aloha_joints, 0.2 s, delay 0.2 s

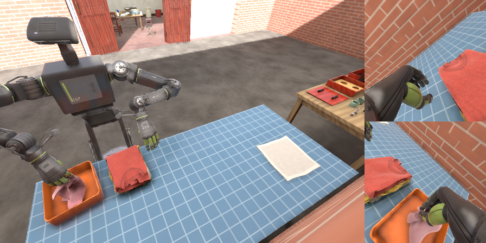R joints 111 49 -124 116 74 -39 55, 461 -141 932, -14 13 -98, 92 39 -8, 0, tips 16 36 125, 21 51 126, 3 48 124, -13 47 121, -28 49 109. L joints 46 60 -54 134 30 -81 66, 448 221 932, 17 1 -99, -98 -2 -17, 26, tips 15 -26 124, 21 -67 125, 4 -68 125, -13 -68 121, -28 -70 109. Torso joints 407. Base. Camera 1016 139 1607, -66 32 -68, 44 90 0
[0.806, 1.049, -0.944, 2.333, 0.522, -1.418, 1.144, 0.27, 0.015, -0.026, 0.124, 0.021, -0.067, 0.125, 0.004, -0.068, 0.125, -0.013, -0.068, 0.121, -0.028, -0.070, 0.109, 1.943, 0.863, -2.167, 2.019, 1.299, -0.682, 0.955, 0.00, 0.016, 0.036, 0.125, 0.021, 0.051, 0.126, 0.003, 0.048, 0.124, -0.013, 0.047, 0.121, -0.028, 0.049, 0.109, 0.407, 0.000, 0.000, 0.000]

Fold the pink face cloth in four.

[0.806, 1.049, -0.944, 2.332, 0.522, -1.418, 1.144, 0.27, 0.015, -0.026, 0.124, 0.021, -0.067, 0.125, 0.004, -0.067, 0.125, -0.013, -0.068, 0.121, -0.028, -0.070, 0.109, 2.000, 0.900, -2.135, 2.027, 1.399, -0.723, 0.896, 0.00, 0.019, 0.069, 0.110, 0.019, 0.031, 0.117, 0.004, 0.042, 0.121, -0.013, 0.047, 0.121, -0.028, 0.050, 0.109, 0.407, 0.000, 0.000, 0.000]
